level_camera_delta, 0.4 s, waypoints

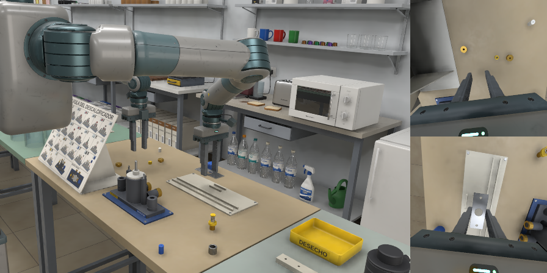R 39 506 1289, 0 100 0, -74 0 -68, 41. L -243 489 1470, 0 100 0, 73 0 68, 39. Base. Camera 590, 1 28 96, 100 -5 0

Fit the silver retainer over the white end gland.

R357418425499500501491 L500500500500500500500 B500500500
